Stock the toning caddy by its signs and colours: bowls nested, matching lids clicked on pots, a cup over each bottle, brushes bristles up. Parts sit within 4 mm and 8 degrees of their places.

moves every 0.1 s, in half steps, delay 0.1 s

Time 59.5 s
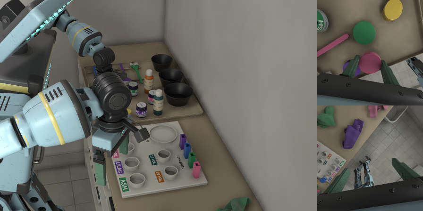C536 R487694447499600499464499407110e418659419 L460791660500600501459501409054e400706698

L602464513e577496489
L602468513e579492486
L603466515
L601468514
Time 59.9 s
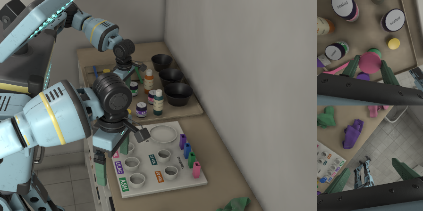C536 R487694447499600499464499407110e418659419 L484781663499600500459500409054e419705695

L602468513
L604468514
L597472514
L570496510e556496470
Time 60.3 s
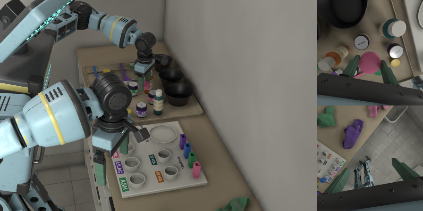C536 R487694447499600499464499407110e418659419 L503775666499600500459500409054e432705690

L542518506
L517518504
L503508502
hold
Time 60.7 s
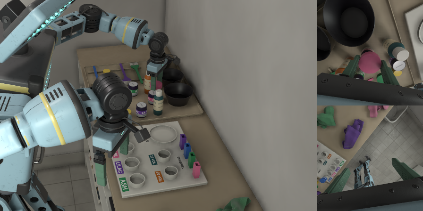C536 R487694447499600499464499407110e418659419 L514776667500600501459500409054e441705685

hold
L492520504
L488538511
L488542511
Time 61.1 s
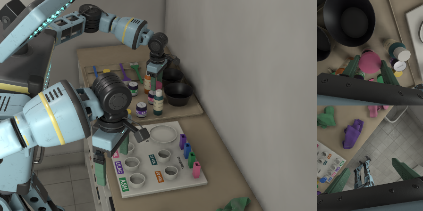C536 R487694447499600499464499407110e418659419 L513779668500600501459501409054e440707685

L492534509
L495528504
L499522502
L500512500
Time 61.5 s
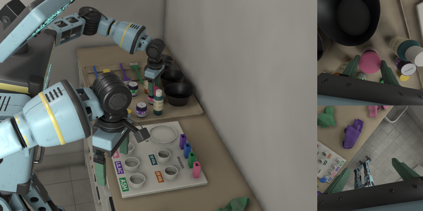C536 R487694447499600499464499407110e418659419 L511786670500600501459500409054e440709685

hold
hold
L500510500
L500520500
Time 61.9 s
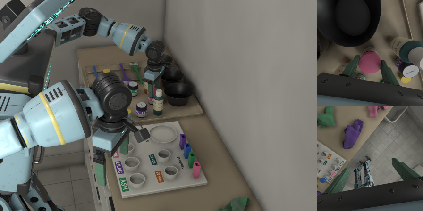C536 R487694447499600499464499407110e418659419 L511787670500600501459501409054e440709685

L500522500
L500526500
hold
hold
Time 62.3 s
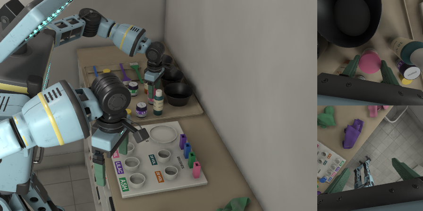C536 R486694447499600500464499407110e418659419 L511789670500600501459501409054e440710685

L497522501
L497520501
L497518501499500502510
L497506501499500502508
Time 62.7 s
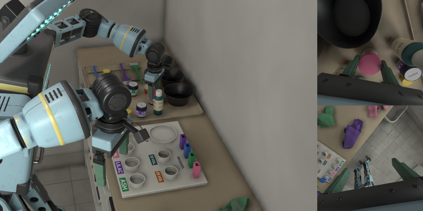C536 R487694447499600500464499407110e419659419 L512790670500600501459501409054e440711685

L500492500
L502464501
L497464501
L497476501
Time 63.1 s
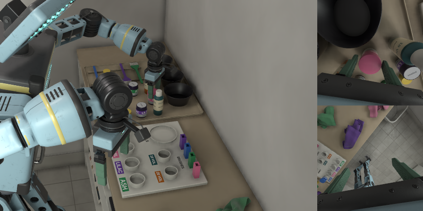C536 R487694447499600499464499407110e418659419 L511788670500600500459500409062e440710686

Le500490500
hold
L502502501500500500460
L500502500500500500460
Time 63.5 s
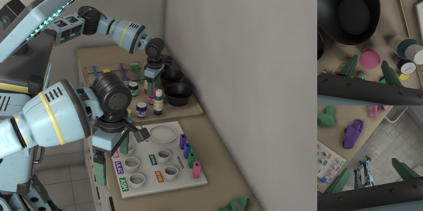C536 R487694447499600499464499407110e418658419 L511785670500600500459500409062e439708686

L500500500500500500462
hold
hold
hold
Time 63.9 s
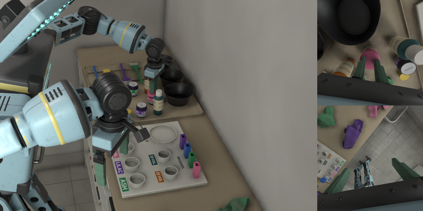C536 R487694447499600499464499407110e418658419 L511785670500600500459500409020e439708686

L500502500
L500508500
L500516500
L498522499
L498528499
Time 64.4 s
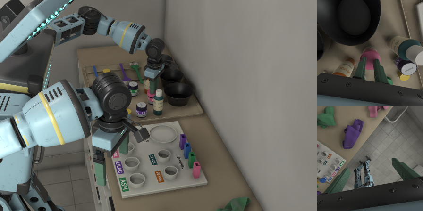C536 R487694447499600499464499407110e418658419 L511785670500600500459500409020e439708686

L498536499
L498540499
L498540499
hold
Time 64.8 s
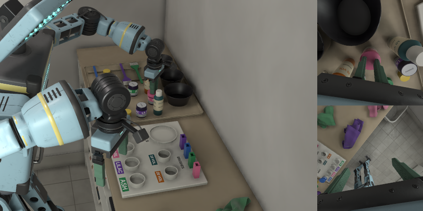C536 R486694447499600500464499407110e418658419 L511785670501600501460501409020e439709685

hold
hold
L498528499
L498516499
